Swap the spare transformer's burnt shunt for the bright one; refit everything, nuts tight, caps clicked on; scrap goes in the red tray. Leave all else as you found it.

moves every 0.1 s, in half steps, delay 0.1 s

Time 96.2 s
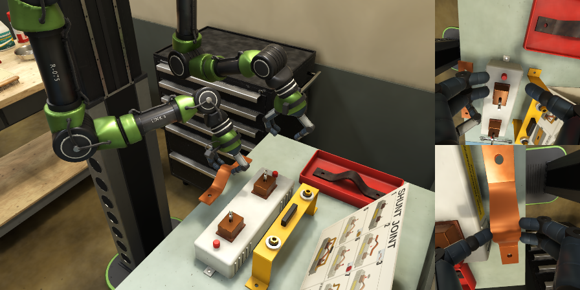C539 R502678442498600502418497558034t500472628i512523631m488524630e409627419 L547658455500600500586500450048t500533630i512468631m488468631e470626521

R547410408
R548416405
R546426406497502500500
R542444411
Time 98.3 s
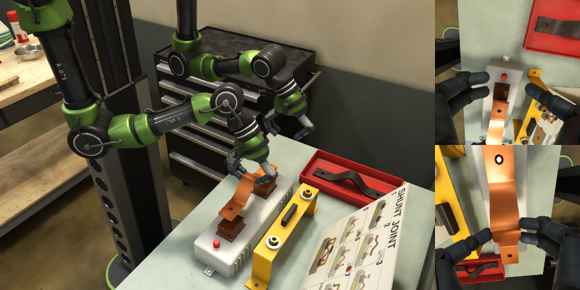C539 R516663414498600502419497558034t500472629i512523631m488523630e419627422 L547658455500600500586500450048t500533630i512468631m488468631e470626521

R497508500
R498508501
R497508502
R498510501
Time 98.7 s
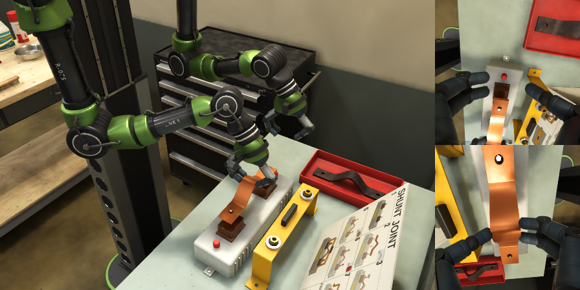C539 R516665414498600502419497558034t500472629i512523630m488523630e418627422 L547658455500600500586500450048t500533630i512468631m488468631e470626521

R498510501
R498508501
R498508501
R498508501
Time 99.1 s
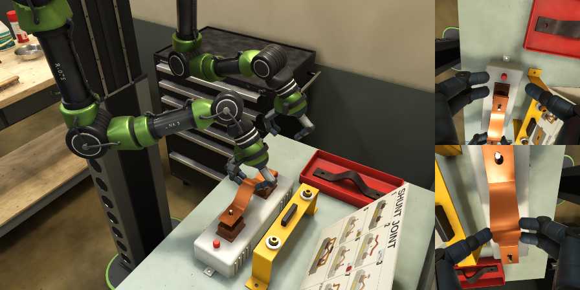C539 R516668414498600502419497558034t500472629i512523630m488523630e418627422 L547658455500600500586500450048t500533630i512468631m488468631e470626521

R497510500
R497510500
R498508501
R498508501
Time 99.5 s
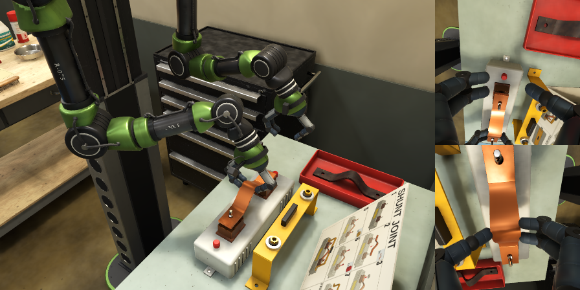C539 R516670414498600502419497558034t500472629i512523631m488523630e417627422 L547658455500600500586500450048t500533630i512468631m488468631e470626521

R498508501
hold
hold
hold
